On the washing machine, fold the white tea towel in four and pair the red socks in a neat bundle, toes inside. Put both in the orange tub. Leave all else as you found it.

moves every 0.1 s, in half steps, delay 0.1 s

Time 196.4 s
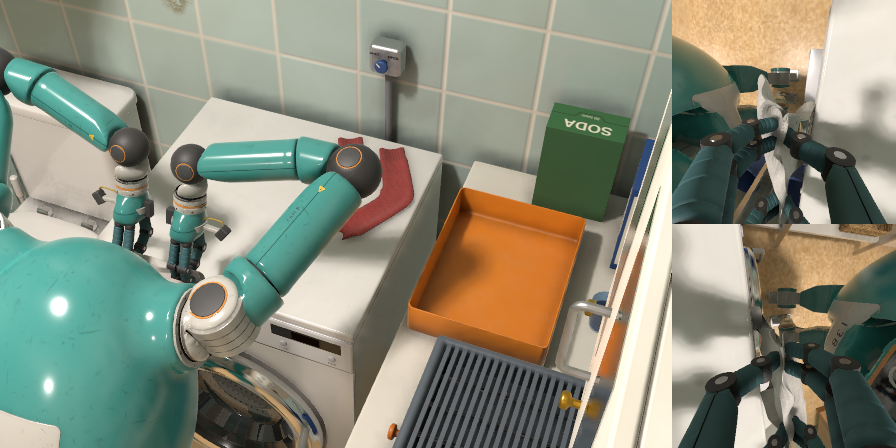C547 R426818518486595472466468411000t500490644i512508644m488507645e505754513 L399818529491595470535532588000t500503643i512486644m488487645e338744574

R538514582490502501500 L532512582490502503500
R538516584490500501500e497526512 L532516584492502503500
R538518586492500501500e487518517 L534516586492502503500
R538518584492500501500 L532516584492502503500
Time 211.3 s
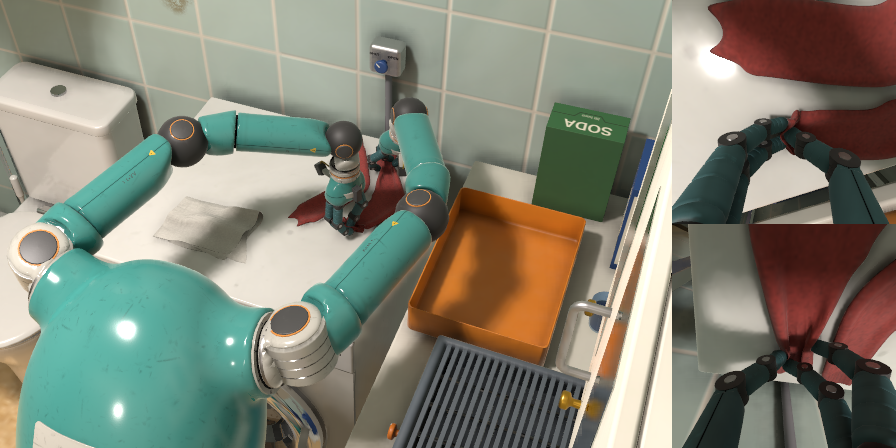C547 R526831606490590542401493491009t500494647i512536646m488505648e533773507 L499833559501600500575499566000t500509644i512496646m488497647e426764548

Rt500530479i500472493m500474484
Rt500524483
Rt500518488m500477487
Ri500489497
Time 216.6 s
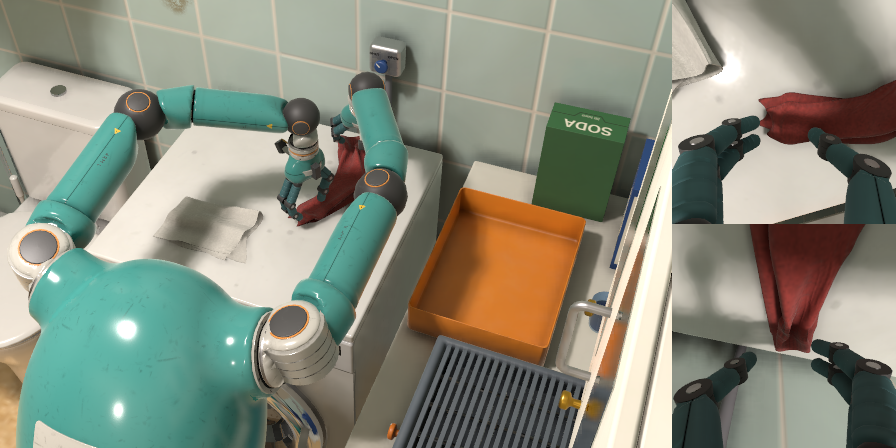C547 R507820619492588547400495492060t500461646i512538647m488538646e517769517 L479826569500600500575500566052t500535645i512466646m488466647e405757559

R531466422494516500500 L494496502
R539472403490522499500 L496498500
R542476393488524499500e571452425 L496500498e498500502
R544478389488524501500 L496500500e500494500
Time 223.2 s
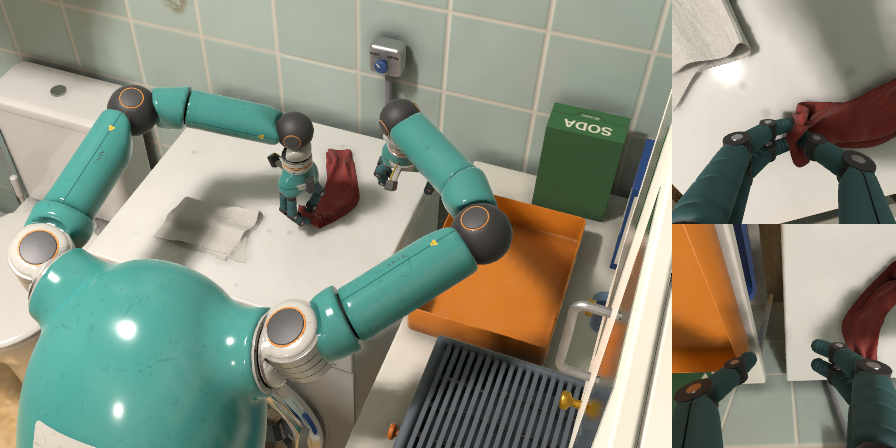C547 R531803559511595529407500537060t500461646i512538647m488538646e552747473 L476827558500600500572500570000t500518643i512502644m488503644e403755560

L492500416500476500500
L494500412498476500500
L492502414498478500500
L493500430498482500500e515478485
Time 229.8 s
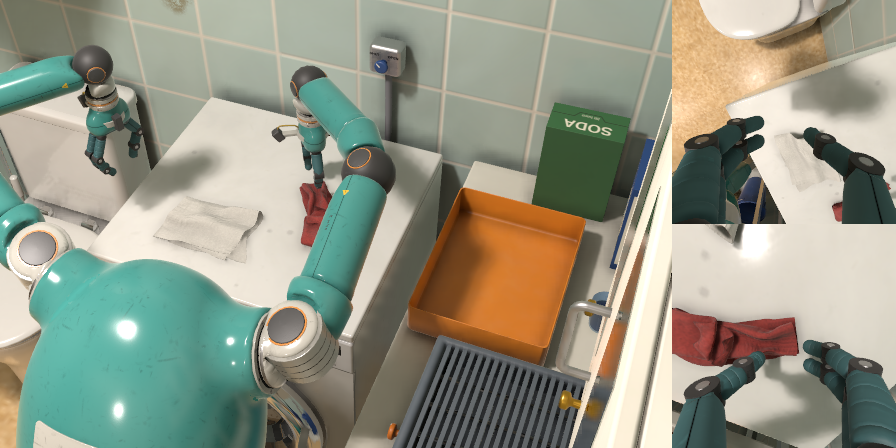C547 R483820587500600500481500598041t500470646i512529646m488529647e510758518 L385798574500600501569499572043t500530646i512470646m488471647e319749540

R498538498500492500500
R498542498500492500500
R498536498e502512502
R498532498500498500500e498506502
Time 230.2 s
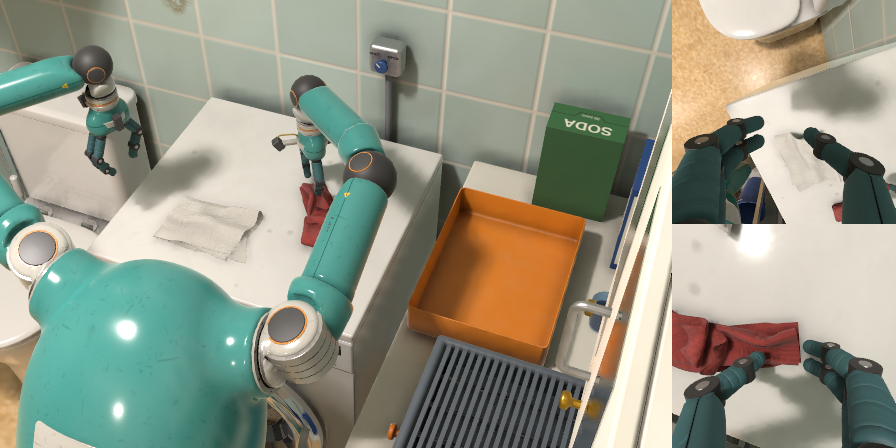C547 R482827587500600500476500597041t500470646i512529646m488529647e511761518 L385798574500600501569499572043t500530646i512470646m488471647e319749540

R498526498e500510502
R500514500e502512502
Rt500499500e502506500
hold
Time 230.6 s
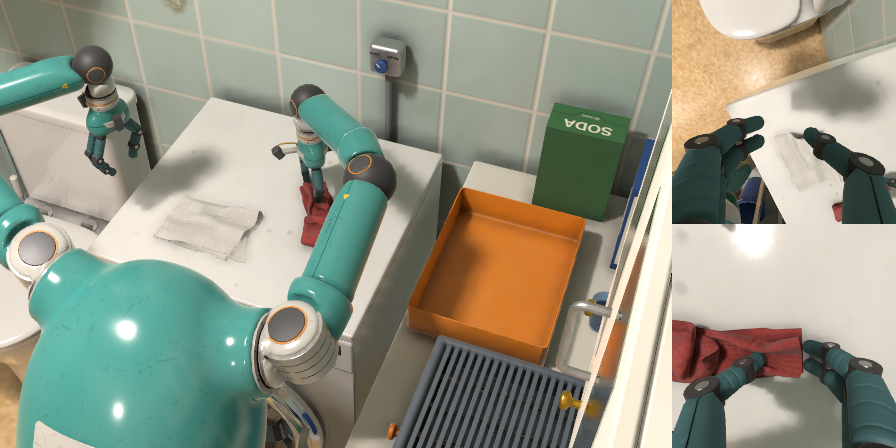C547 R482831586500600500476500597041t500471645i512529646m488529647e511762518 L385798574500600501569499572043t500530646i512470646m488471647e319749540

hold
R500510500t500503500i500496500m500495499
Rt500504500i500495500
Rm500495499
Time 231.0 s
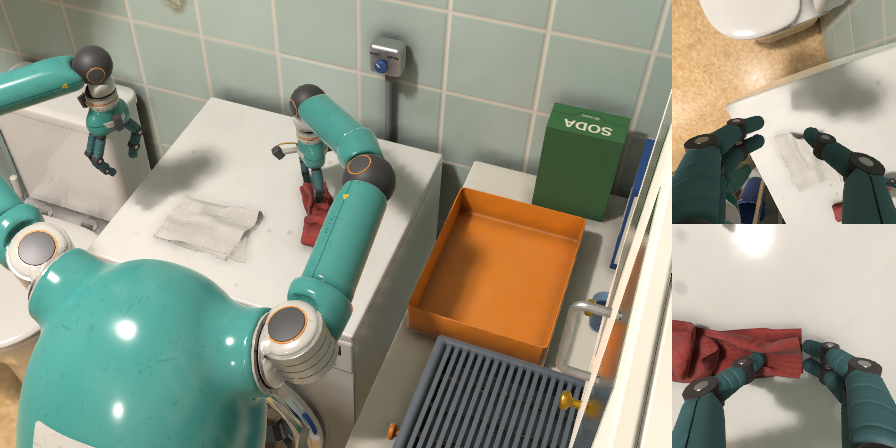C547 R482831586501600500476500597037t500471645i512526646m488526646e510763519 L385798574500600501569499573043t500530646i512470646m488471647e319749540

R500508502t500504500i500495500m500496500
Ri500496500m500496500
Rt500504500i500495500m500496500
Ri500495500m500496500
Rm500496500
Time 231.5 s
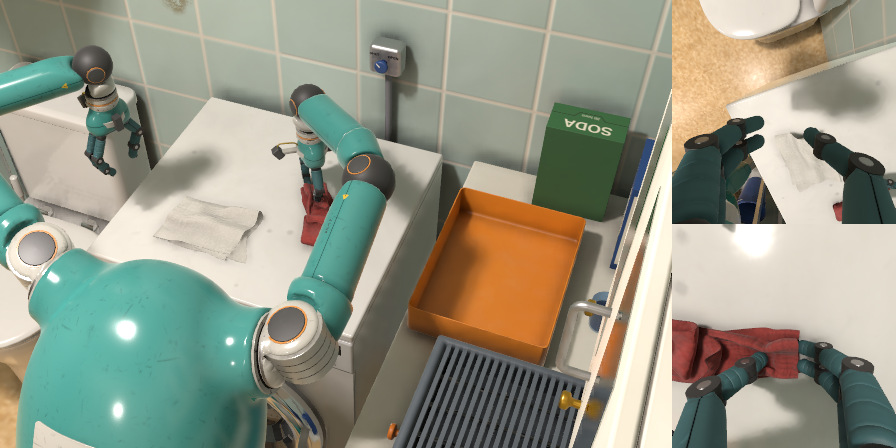C547 R482831586500600500476501597029t500474645i512520646m488521646e510763519 L385798574500600501569499573043t500530646i512470646m488471647e319749540

Rt500503500i500495500m500496500
Ri500495500m500496500
Rt500503500i500495500m500496500
Rt500503501i500495500m500496500
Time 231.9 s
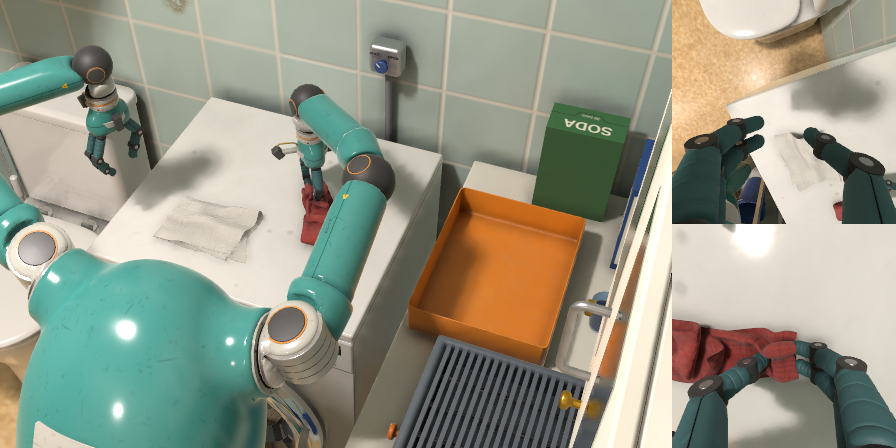C547 R482831586500600500476500597022t500476645i512515647m488516646e510763519 L385798574500600501569499573043t500530646i512470646m488471647e319749540

Rt500503501i500495500m500496500
Rt500503501i500495500m500496500
Rt500504500i500495500m500496500
Rt500504500i500495500m500496500
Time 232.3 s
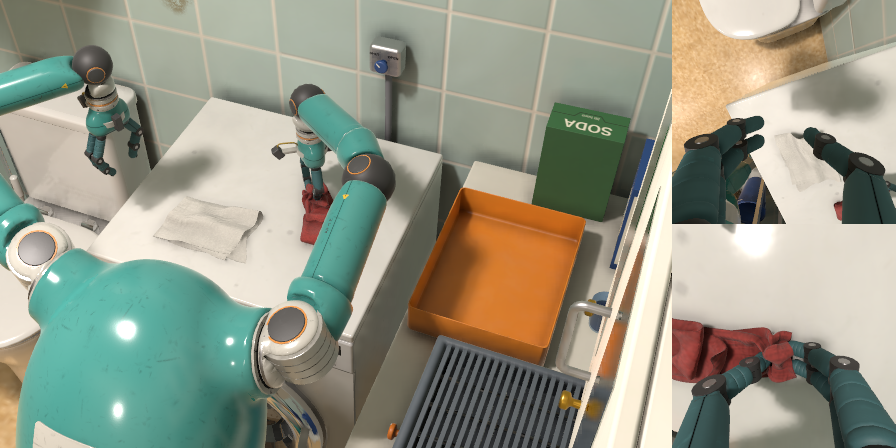C547 R482831586500600500476500597016t500478645i512510647m488513646e510762519 L385798574500600501569499573043t500530646i512470646m488471647e319749540

Rt500499500i500495500m500496500
Ri500494499m500495500
Ri500494499m500495500
Rm500495500
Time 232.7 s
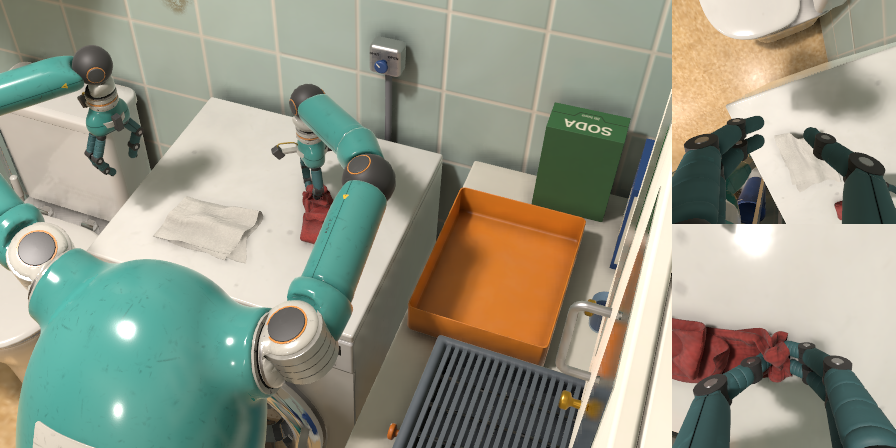C547 R482831587500600500476500597010t500480645i512505647m488508647e510763519 L385798574500600501569499573043t500530646i512470646m488471647e319749540

Rt500498501i500497500m500495500
Rm500495500
Rt500502500i500497499m500498499
Rt500514495i500488494m500489494
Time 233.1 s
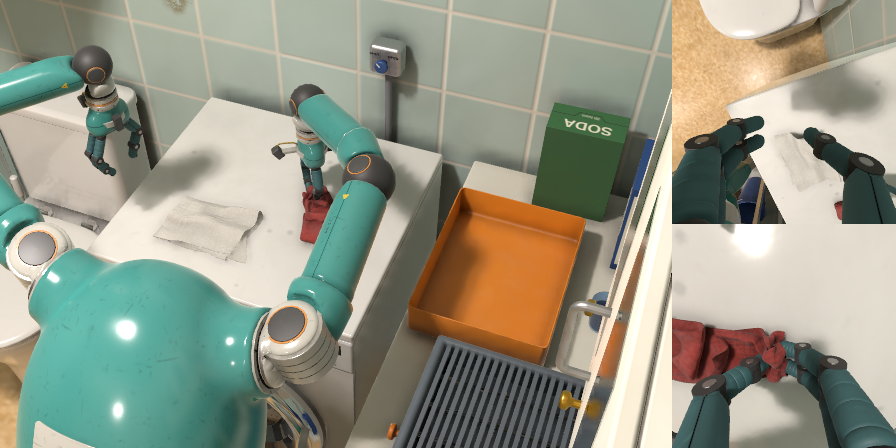C547 R482831587500600500476500597006t500479645i512502647m488503647e510763519 L385798574500600501569499573043t500530646i512470646m488471647e319749540

R502504498t500525489i500480488m500481489
R503486492t500528486i500478486m500479487
R505466486t500527486
R507448481t500527486
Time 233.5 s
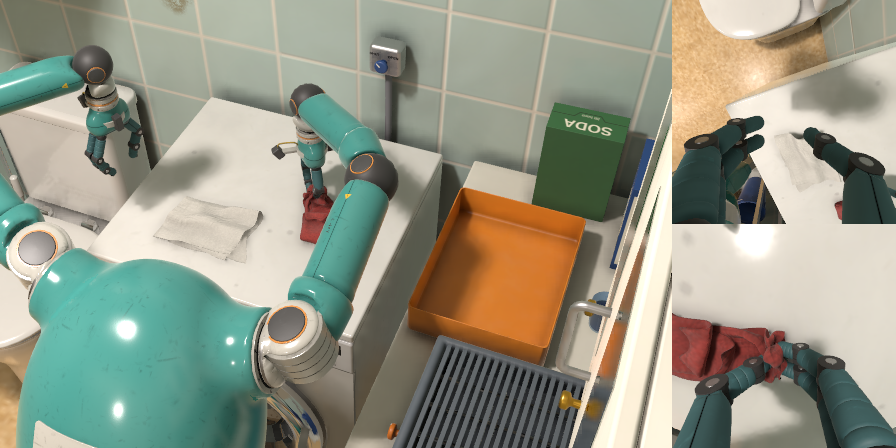C547 R483828585500600500476500597000t500483644i512499646m488499645e513760517 L385798574500600500569500573043t500530646i512470646m488471647e319749540

R506442475502502502500
R505452462512504503500e549450460 Le500500500
R506466449522508504500
R506482441532512506500
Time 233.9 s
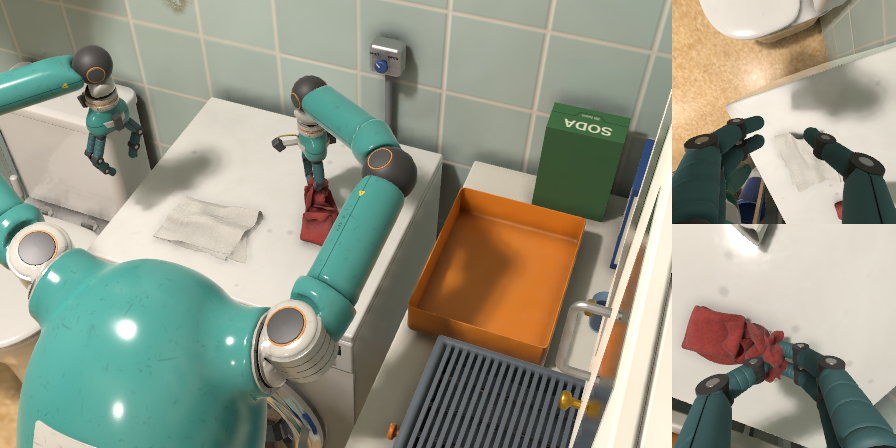C547 R484818577499600509479491597000t500483644i512499646m488499645e523750509 L385798574500600500569500573043t500530646i512470646m488471647e319749540

R504494440539514507500i500478486
R502506438541514507500
R500512440539512507500
R498516448528508506500
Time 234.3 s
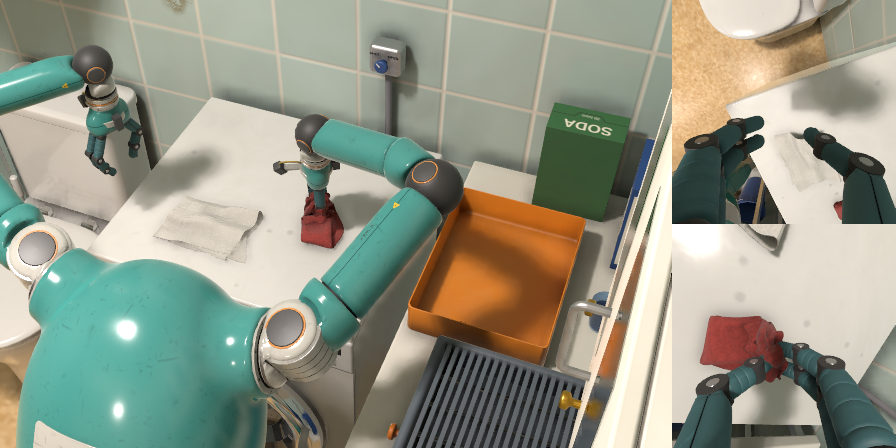C547 R485817567497594535489465593000t500484644i512499646m488499645e536746497 L385798574500600500569499573043t500530646i512470646m488471647e319749540

R501516454518504505500
R501520460512500503500
R503524464512500501500e518504477
R502524468512500501500e517508481
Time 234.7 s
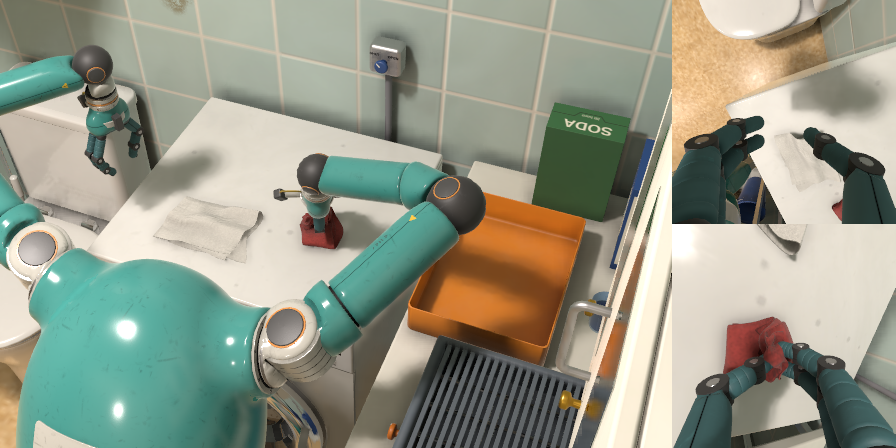C547 R485822557495587550492450586000t500484643i512499646m488499645e545747486 L385798574500600500569499573043t500530646i512470646m488471647e319749540

R502520472510500501500
R503514482
R501506492502500500500
hold
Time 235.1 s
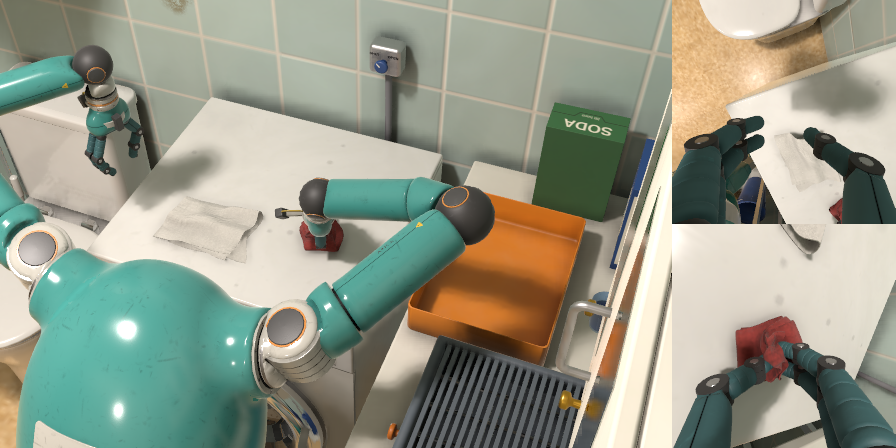C547 R485825553495584554493446584000t500484643i512499646m488499645e547749484 L385798574500600501569499573043t500530646i512470646m488471647e319749540

hold
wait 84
R500498500
R500496500t500519491i500486491m500489493
Rt500500499i500511500m500512501
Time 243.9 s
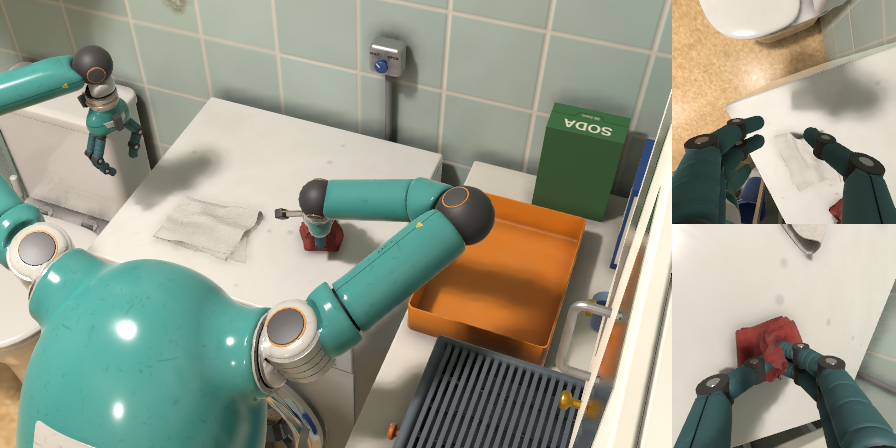C547 R485824553495584554492446584000t500484643i512499646m488499645e547749484 L385798574500600501569499573043t500530646i512470646m488471647e319749540

Rt500480502i500534501m500534502
Rt500474502
Rt500477502i500529500m500529501
Rt500490500
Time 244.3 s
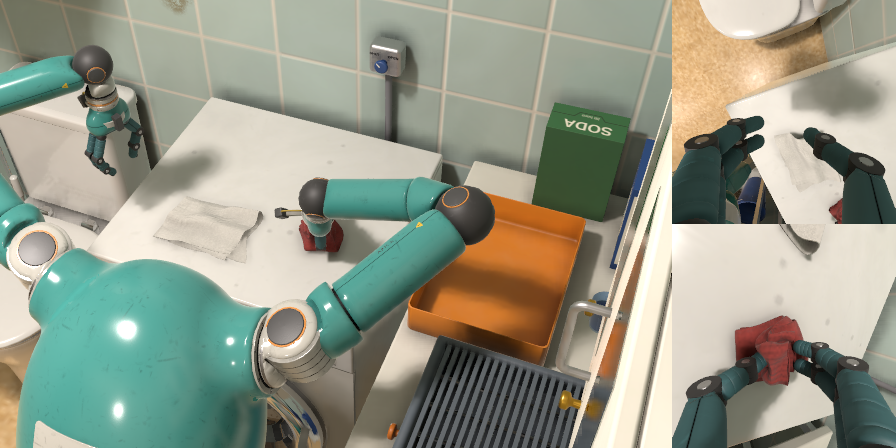C547 R485824553495584554492446584046t500465645i512528647m488528647e547749484 L385798574500600501569499573043t500530646i512470646m488471647e319749540

Rt500497500
Rt500499500i500503500
hold
hold
Rt500498501
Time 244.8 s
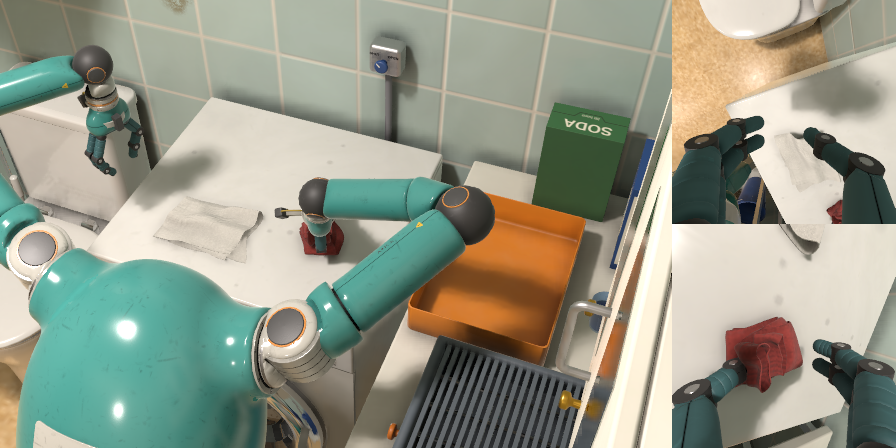C547 R485824553495584554492446584063t500459646i512540647m488540647e547749484 L385798574500600501569499573043t500530646i512470646m488471647e319749540

hold
R500498500
R500484494t500499500
R501466488
R499454484
R493450484498500500500t500501500
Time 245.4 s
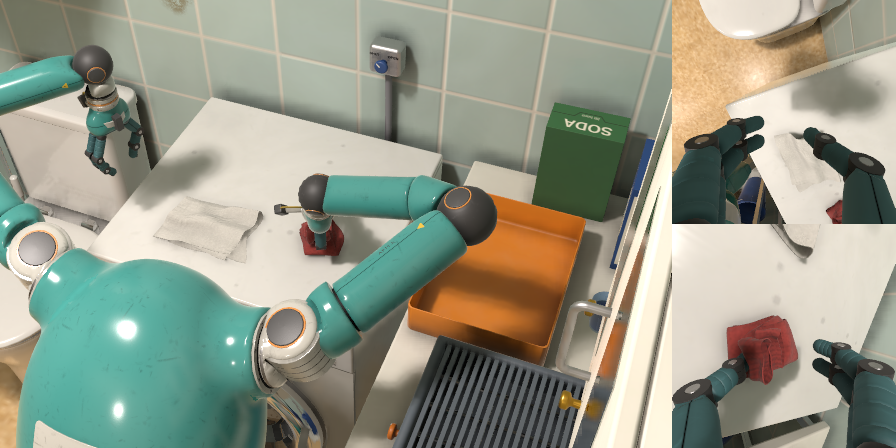C547 R485819551495584554493446584064t500458646i512540647m488540647e548747482 L385798574500600500569499573043t500530646i512470646m488471647e319749540

R481458493492504499500
R470470502484510499500
R451480514470520498500e434460565
R435486523458528497500
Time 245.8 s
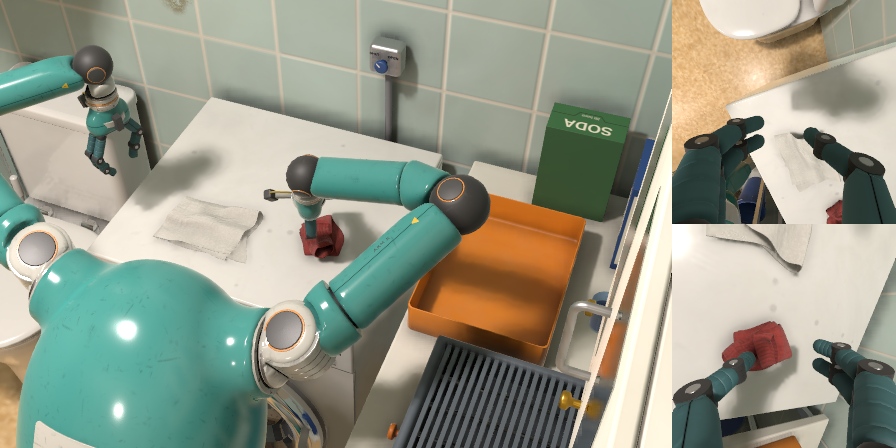C547 R481811550498588547497453588063t500459646i512540647m488540647e544741483 L385798574500600501569500573043t500530646i512470646m488471647e319749540

R422488528452532495500
R416492528452534497500
R414498530456532499500
R412504534462526501500
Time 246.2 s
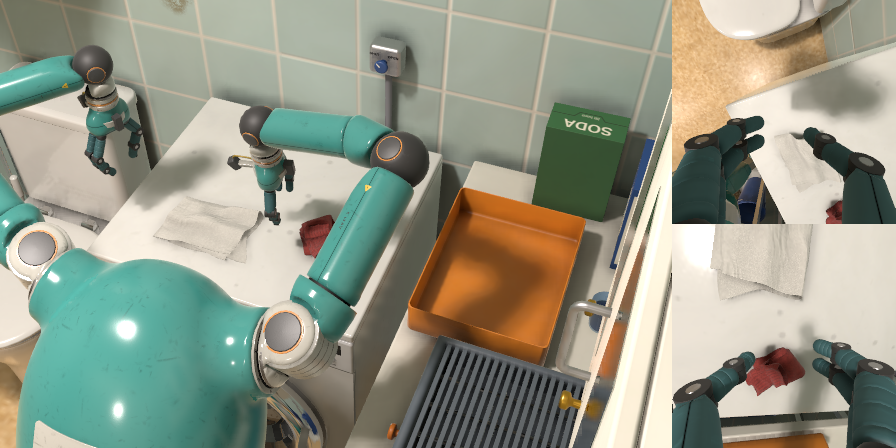C547 R464809555507599513518486597063t500459646i512540647m488540647e522737502 L385798574500600501569500573043t500530646i512470646m488471647e319749540

R405514541478514504500e394528560
R401522545495506508500e407526543
R407526545503502510500
R423526540505500508500
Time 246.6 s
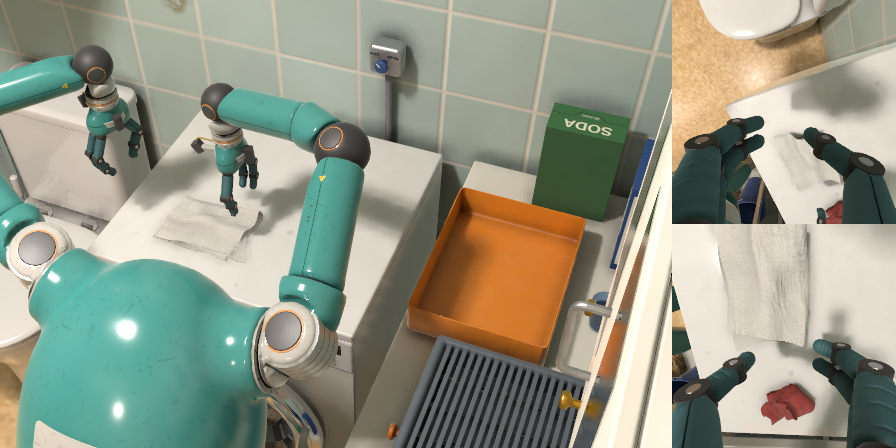C547 R441813564503600498528501596063t500459646i512540647m488540647e495745518 L385798574500600500569500573043t500530646i512470646m488471647e319749540

R442520530504500506500
R461514521502500504500
R483508511
hold
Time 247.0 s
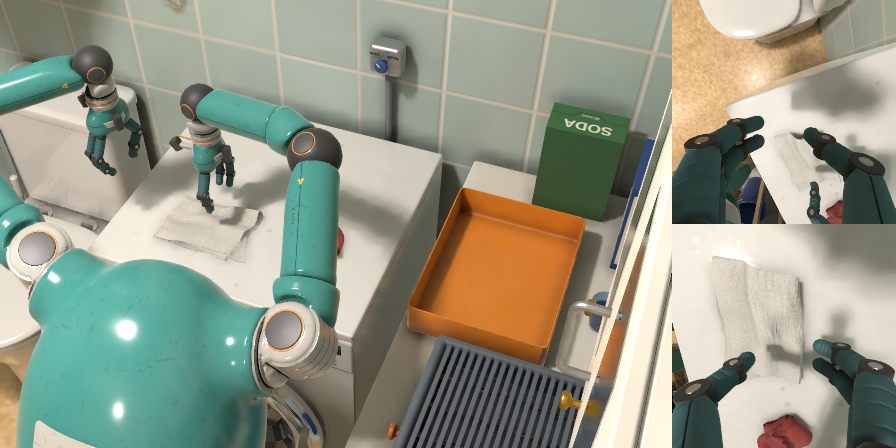C547 R432817569501600499528501596063t500459646i512540647m488540647e488749520 L385798574500600501569499573043t500530646i512470646m488471647e319749540

R500500500
hold
R500502500
R500516500
R500534500500500502500
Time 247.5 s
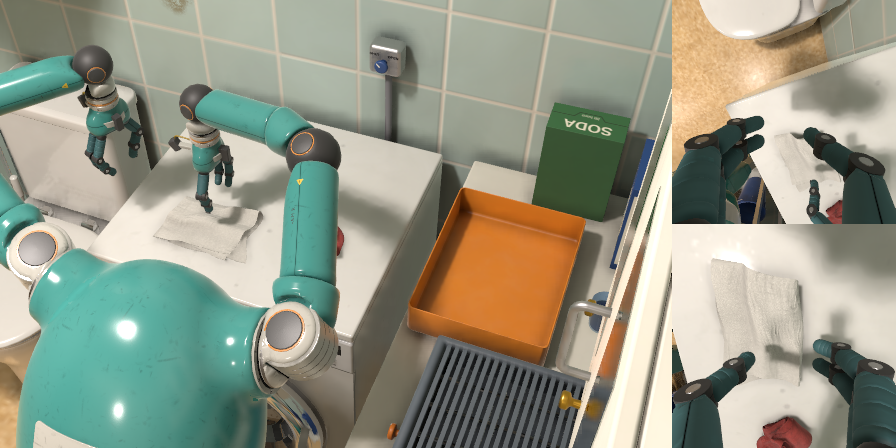C547 R432817569500600499528500596063t500459646i512540647m488540647e487749520 L385798574500600501569499573043t500530646i512470646m488471647e319749540

R498544500
R500546500502500502500e500516506
R500538498 Le500496498
R500528498
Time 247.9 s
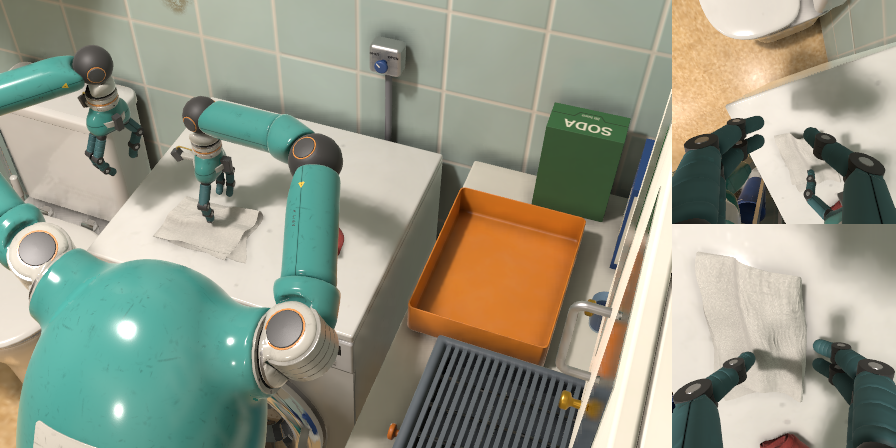C547 R432825569499600500528500596063t500459646i512540647m488540647e488753522 L385798574500600500569500572043t500530646i512470646m488471647e319749540

R498522500500500500500
R500524500
R500512502
hold
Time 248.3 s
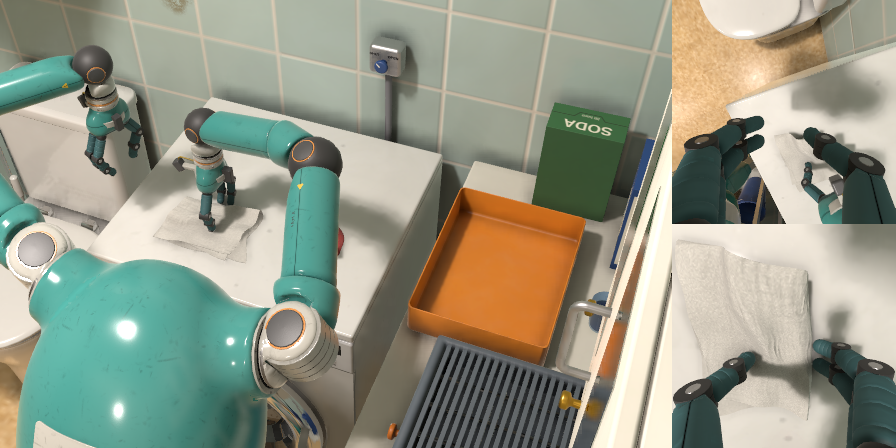C547 R431831569499600500528500596063t500459646i512540647m488540647e487756522 L385798574500600500569499573043t500530646i512470646m488471647e319748540

R500506500
hold
Rt500501500
hold
Rt500505500i500496500m500496500
R500506500i500495500m500495500
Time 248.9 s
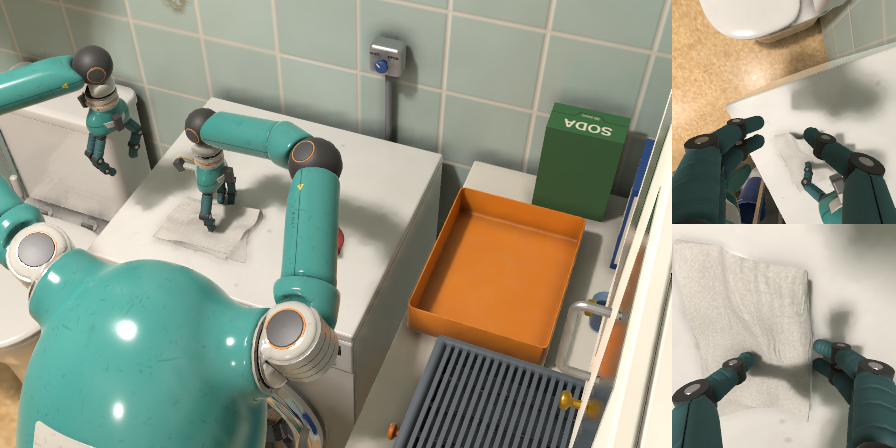C547 R431831569499600500528501596063t500459646i512539647m488540647e487756522 L385798574500600501569499573043t500530646i512470646m488471647e319748540

Rt500505500i500495500m500495500
Rt500505500i500495500m500495500
Rt500505500i500495500m500495500
Rt500505500i500495500m500495500
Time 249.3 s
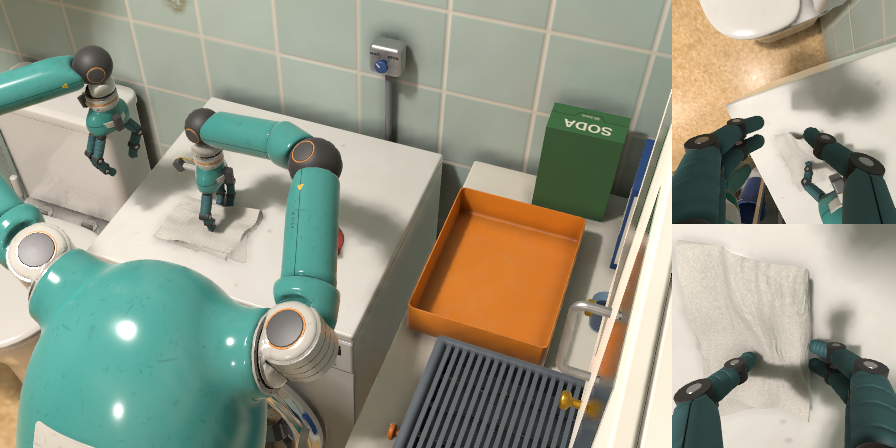C547 R431831569499600500528501596055t500461646i512534647m488534647e487756522 L385798574500600501569499573043t500530646i512470646m488471647e319748540

Rt500505500i500495500m500494500
Rt500505500i500495500m500494500
Rt500505500i500495500m500494500
R502508502t500505500i500495500m500494500
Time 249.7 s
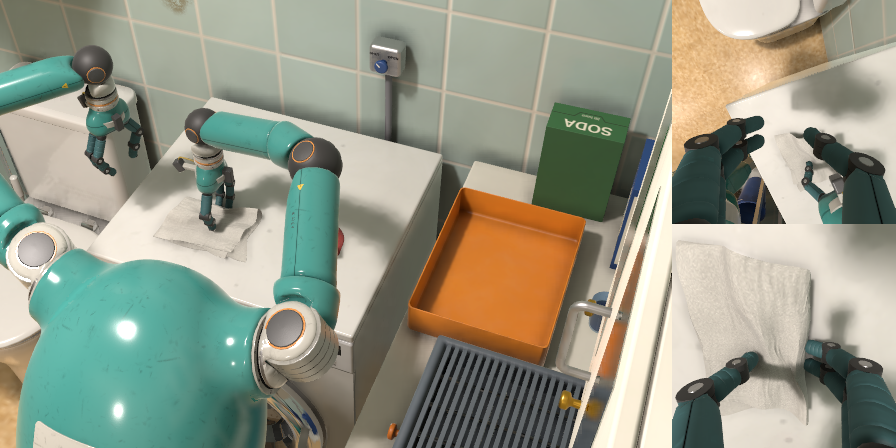C547 R431831569499600499528501596048t500463646i512529647m488528647e487756522 L385798574500600501569499573043t500530646i512470646m488471647e319748540

Rt500501500i500494500m500494500
Ri500494500m500494500
Ri500494500m500493500
Rt500501500i500494499m500493499
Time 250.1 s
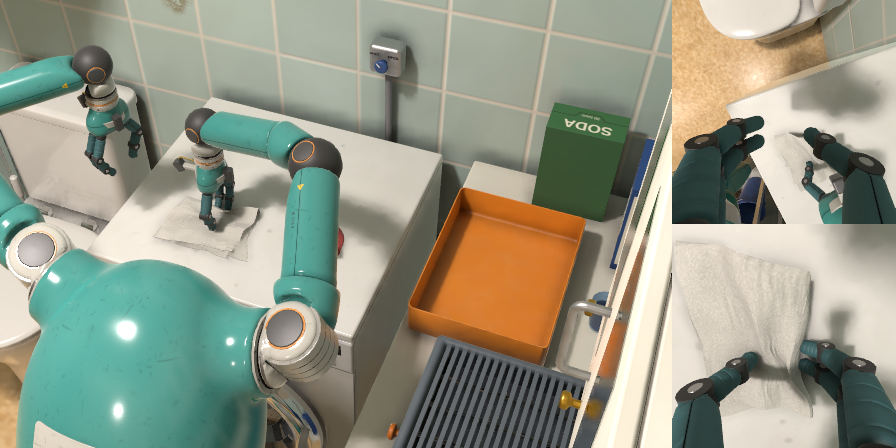C547 R431831569499600500528501596043t500463646i512524647m488523647e487756522 L385798574500600501569499573043t500530646i512470646m488471647e319748540

Ri500494499m500493499
Rt500501500i500494499m500493499
Ri500494500
Rt500501500i500495500m500494500
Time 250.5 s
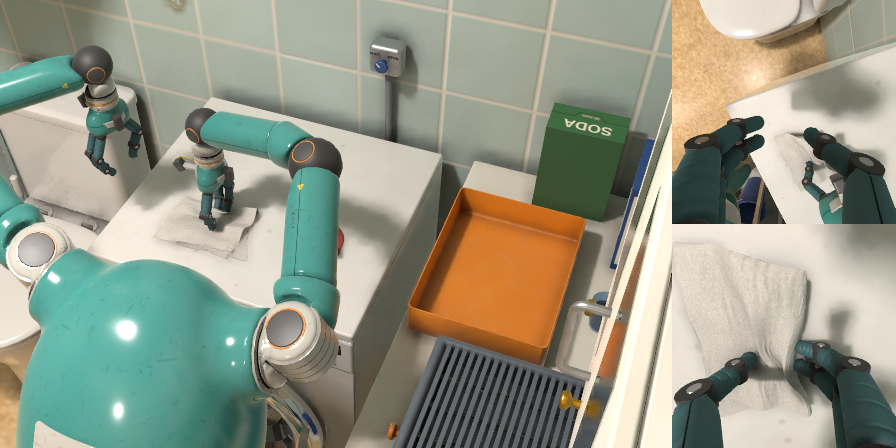C547 R431831569499600500528501596039t500462645i512519647m488517647e487756522 L385798574500600501569499573043t500530646i512470646m488471647e319748540

Ri500494500m500494500
Rt500501500i500494499m500493499
Ri500493499m500492499
Ri500494499m500493499
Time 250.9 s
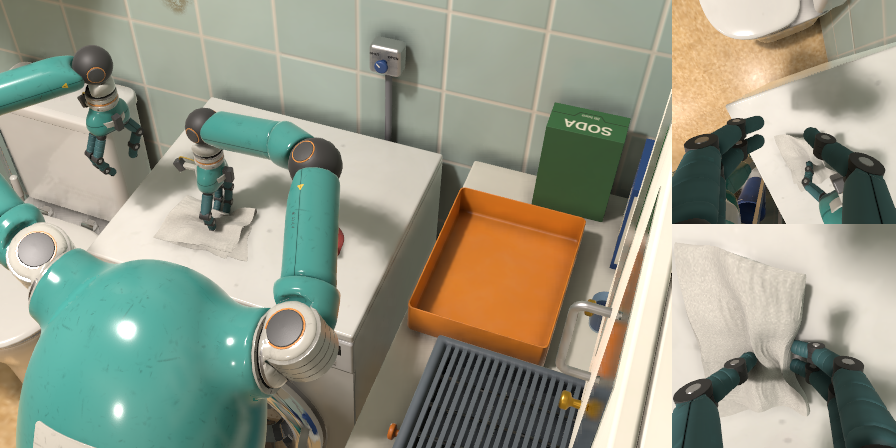C547 R431831569499600500528501596035t500461645i512514647m488512647e487756522 L385798574500600501569499573043t500530646i512470646m488471647e319748540

Rt500501500i500494499m500493499
Ri500494500m500493499
Ri500495500m500493499
Rt500500501i500494499m500493499
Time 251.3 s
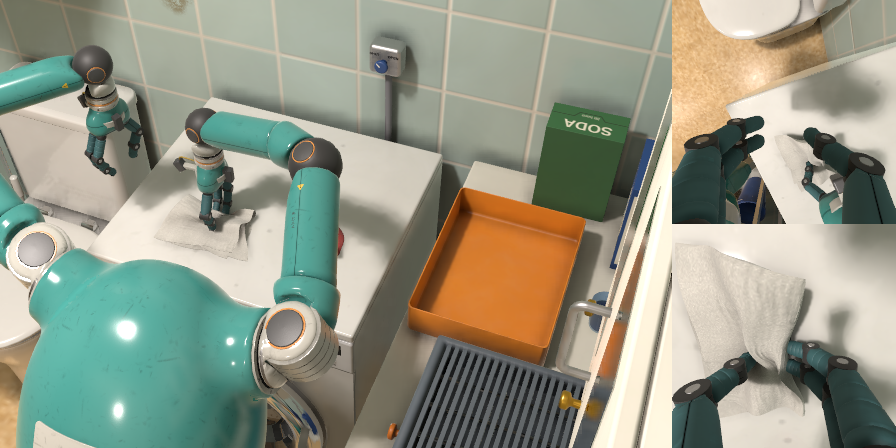C547 R431831569499600500528500596030t500461645i512509647m488507647e487756522 L385798574500600501569499573043t500530646i512470646m488471647e319748540

R500508498i500493499
hold
Ri500494500
Rt500513498i500491495m500489495
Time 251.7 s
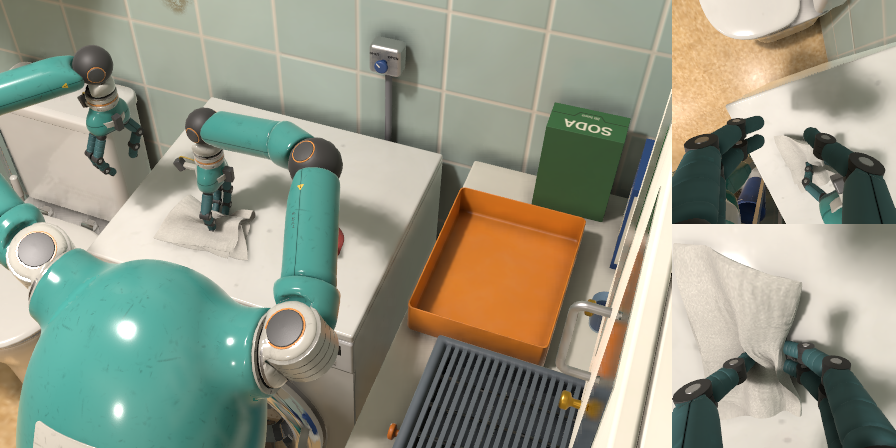C547 R431831569499600500528500596027t500460646i512505648m488504648e488756522 L385798574500600501569499573043t500530646i512470646m488471647e319748540

Rt500526494i500483490m500481490
Rt500536488i500477485m500474484
Rt500530490i500481490m500478487
Rt500525491i500484492m500482489
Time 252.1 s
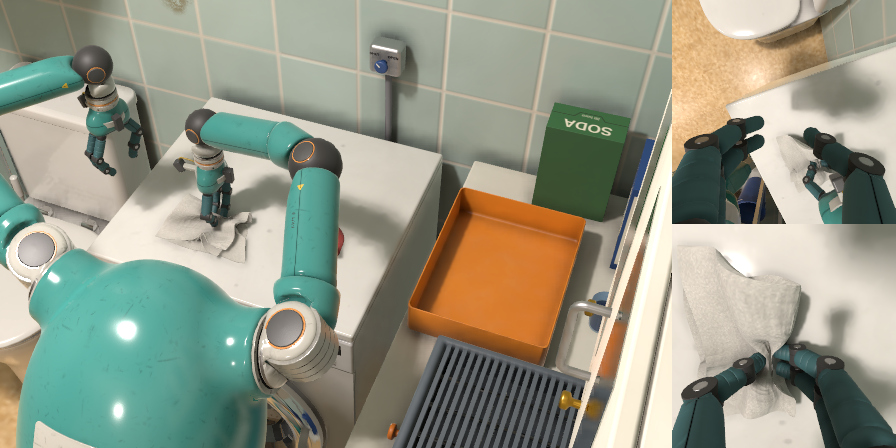C547 R431831569499600500528500596002t500475643i512494641m488494643e488756522 L385798574500600501569499573043t500530646i512470646m488471647e319748540

hold
Rt500524491i500485491
hold
hold
R500486494
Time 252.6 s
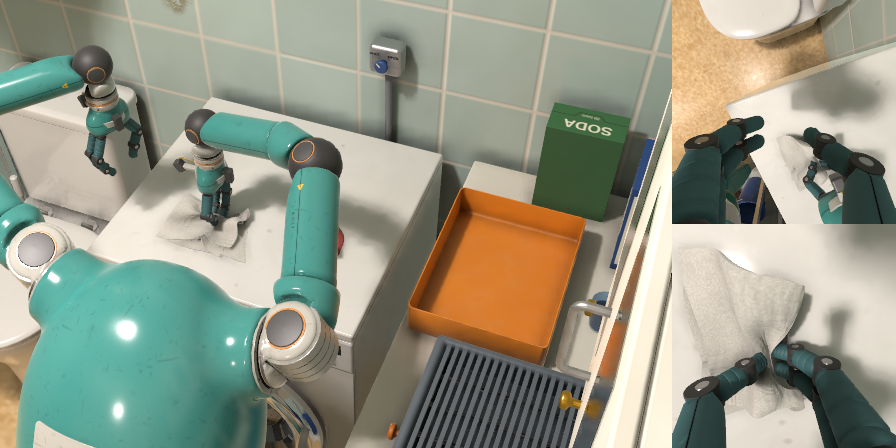C547 R431831569499600500528500596001t500475643i512493642m488494644e487756522 L385798574500600501569499573043t500530646i512470646m488471647e319748540

R497466490
R495450486t500524490
R495444482
R494444478
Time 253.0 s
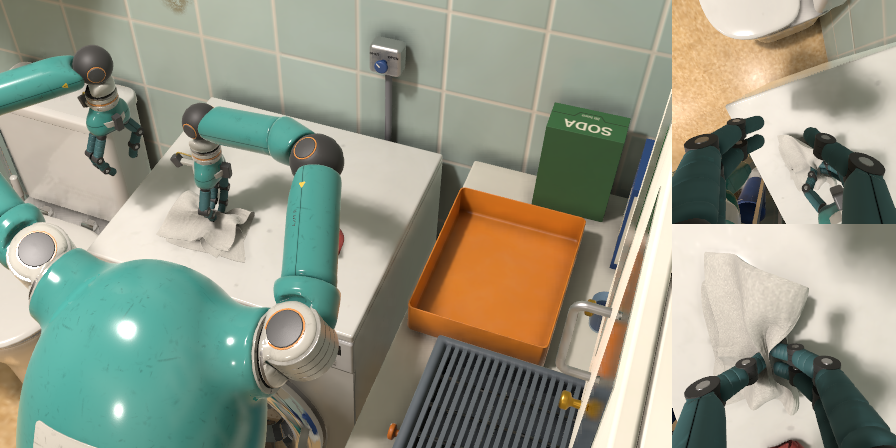C547 R431825567499600500528500596001t500475643i512493643m488494643e488752521 L385798574500600500569499573043t500530646i512470646m488471647e319748540

R494440474e503458486
R492432469e503452482
R489424463e505452480
R489422459e504452478
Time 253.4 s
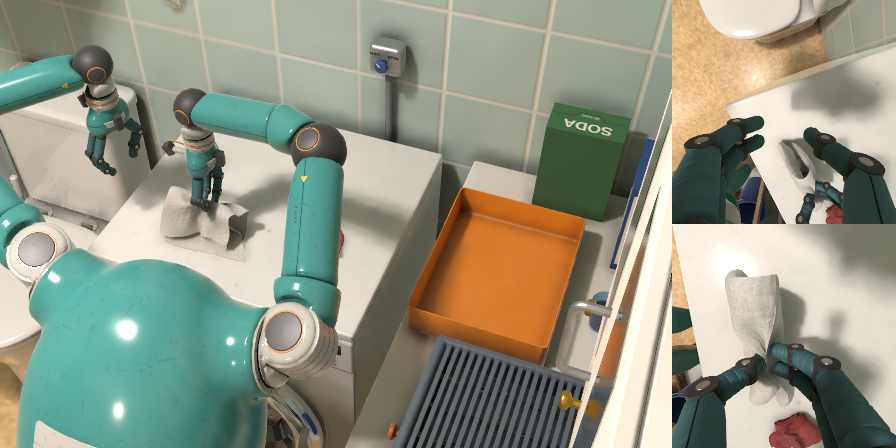C547 R429812562500600501528500596001t500475643i512493643m488494643e490744518 L385798574500600500569499573043t500530646i512470646m488471647e319748540

R489426461
R490442469
R494460478
R497480490
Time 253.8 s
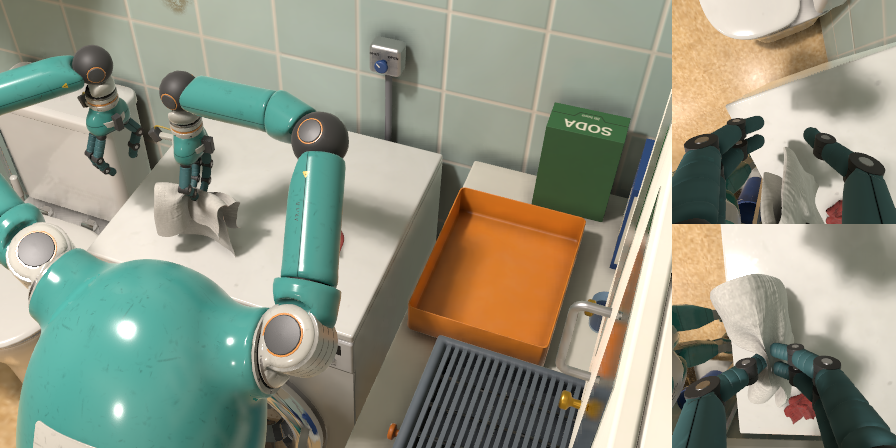C547 R427796553499600501527500596001t500475643i512493643m488494643e491734513 L385798574500600501569499573043t500530646i512470646m488471647e319748540

hold
hold
hold
R500500500
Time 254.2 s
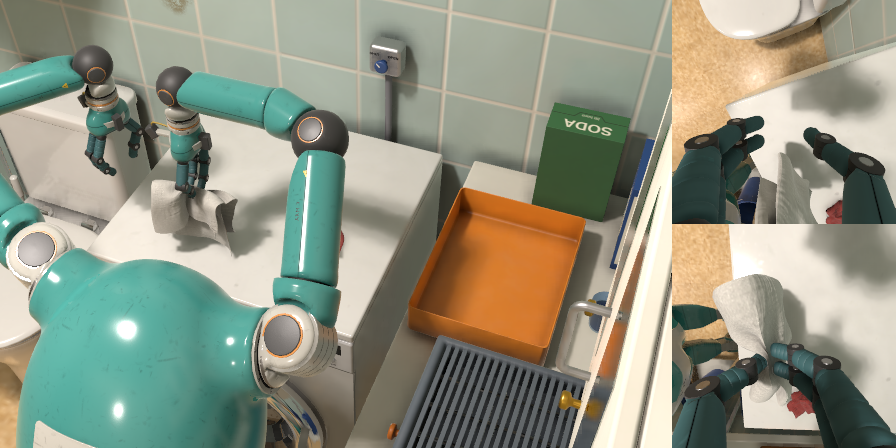C547 R427794552499600500528500596001t500475643i512493643m488494643e491733513 L385798574500600500569499573043t500530646i512470646m488471647e319748540

hold
hold
hold
hold
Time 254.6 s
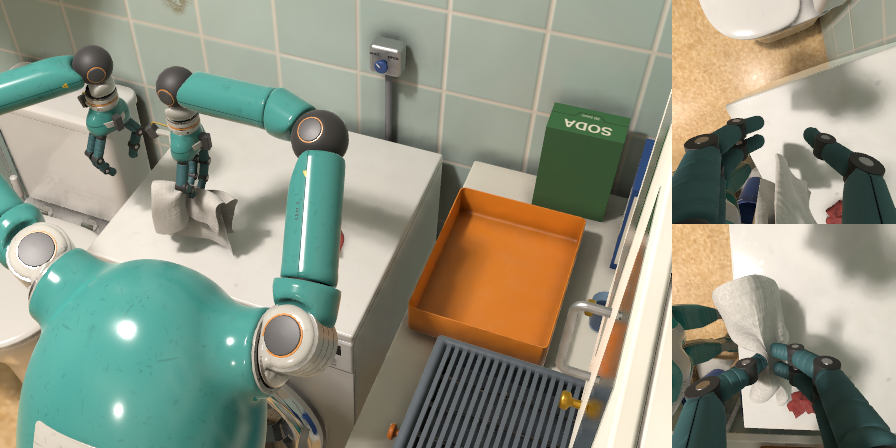C547 R427794552499600500527500596001t500475643i512493643m488494643e491733513 L385798574500600501569499573043t500530646i512470646m488471647e319748540

hold
hold
hold
hold
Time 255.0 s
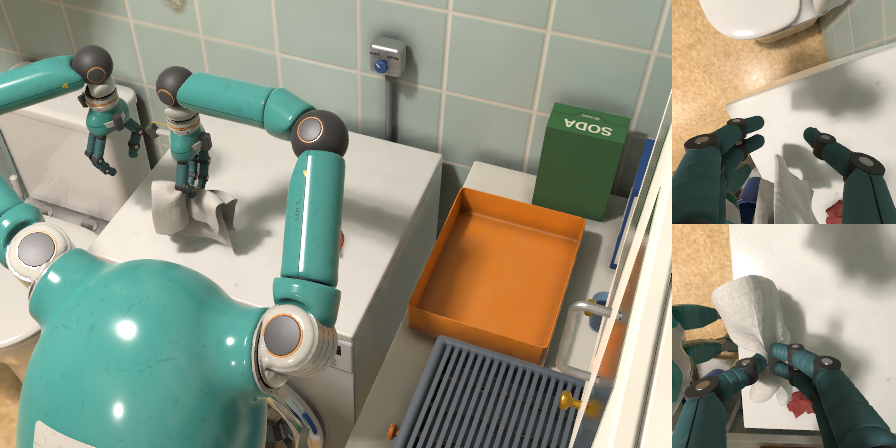C547 R427794552499600500528500596001t500475643i512493643m488494643e491733513 L385798574500600501569499573043t500530646i512470646m488471647e319748540

hold
hold
hold
hold
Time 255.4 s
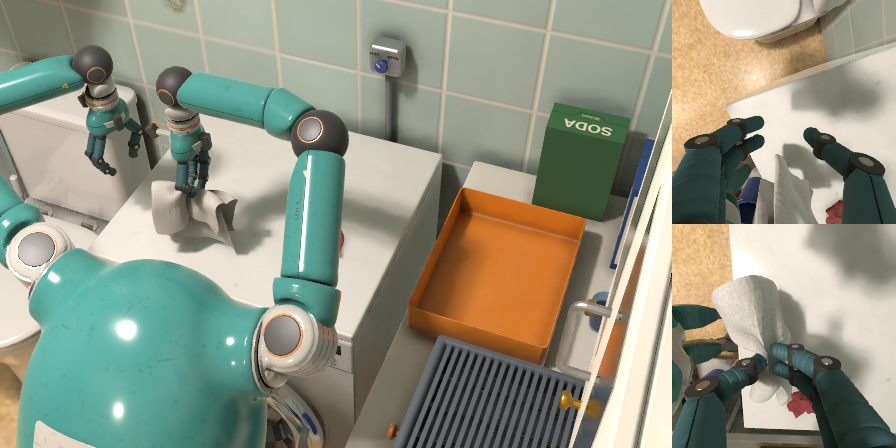C547 R427794552499600500528500596001t500475643i512493643m488494643e491733513 L385798574500600501569499573043t500530646i512470646m488471647e319748540

hold
hold
hold
hold
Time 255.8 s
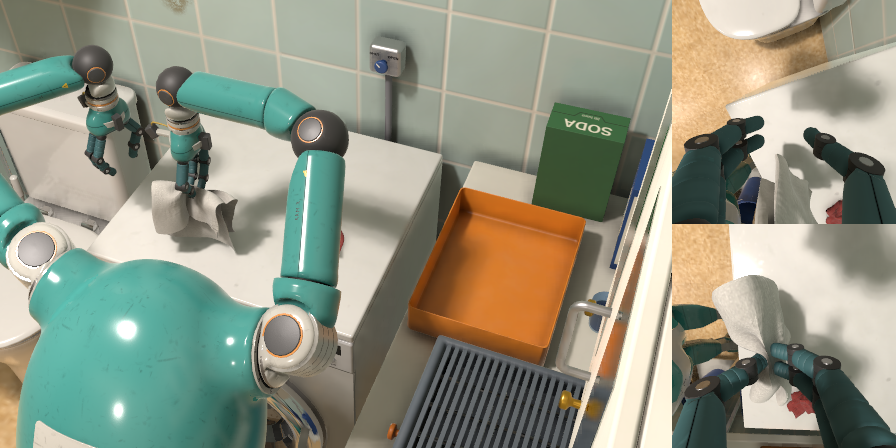C547 R427794552499600500528500596001t500475643i512493643m488494643e491733513 L385798574500600501569499573043t500530646i512470646m488471647e319748540

hold
hold
hold
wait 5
R521496486
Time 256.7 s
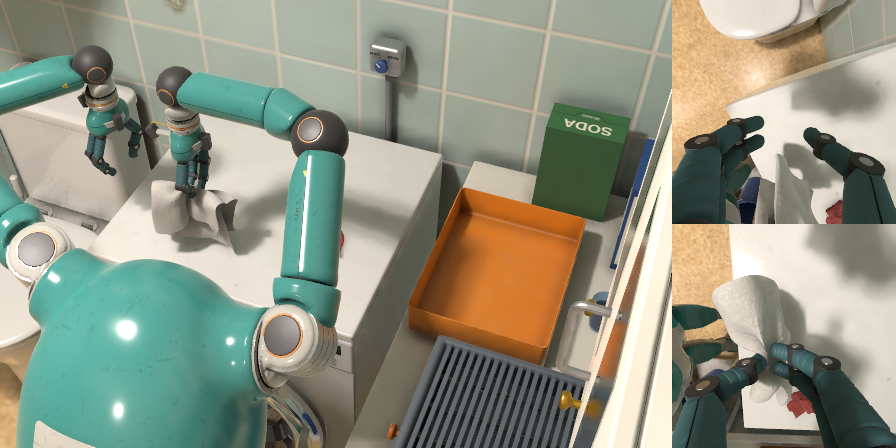C547 R427794552499600500528500596001t500475643i512493643m488494643e491733513 L385798574500600501569499573043t500530646i512470646m488471647e319748540

R546492471500502500500
R575488455502504500500e580476466
R596484443500506500500e597474451
R609480432500506500500e608478438
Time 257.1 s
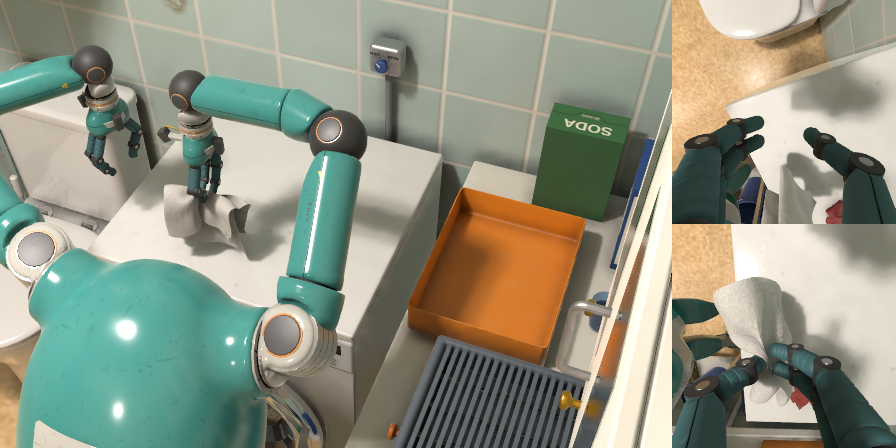C547 R436793547500600501529499596001t500475643i512493643m488494643e501731509 L385798574500600500569499573043t500530646i512470646m488471647e319748540

R615482430500506498500e611488428
R617480429502504498500e608492416
R619482427500504498500e604502408
R619480427500506498500e597508399
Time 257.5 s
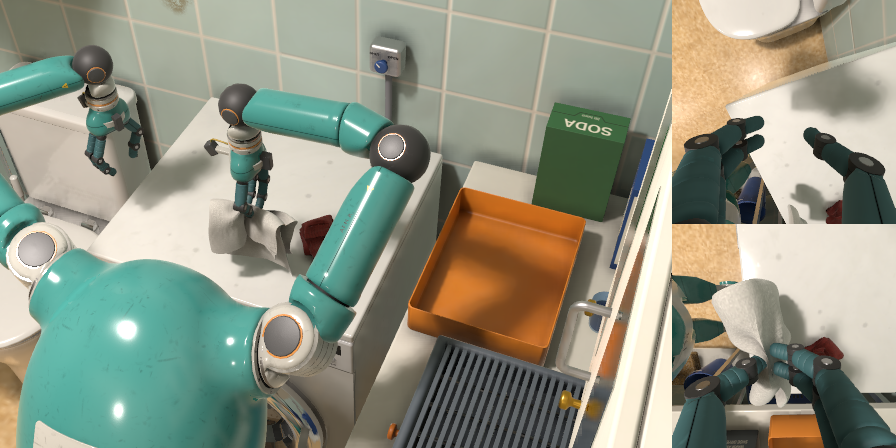C547 R460789532500600503533497595001t500475643i512493643m488494643e525727493 L385798574500600500569499573043t500530646i512470646m488471647e319748540

R617482428500506498500e591518391
R617486429500504498500e580528386 L500500500
R617488429498504498500e574538380
R615490430e562544379
